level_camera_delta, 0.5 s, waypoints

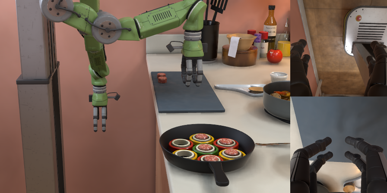R 165 463 1595, 0 100 0, -13 1 99, 27, tips 18 -21 146, 18 21 146, -18 21 147, -18 -21 147. L -201 777 1987, 0 100 0, 4 0 -100, 126, tips 18 74 147, 18 -74 147, -18 -74 147, -18 74 147. Base. Camera 1455, 0 31 95, 100 0 0

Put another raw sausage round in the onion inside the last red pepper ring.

R421504678501500500501t500500501i500501501m500500500r500500500 L500500500
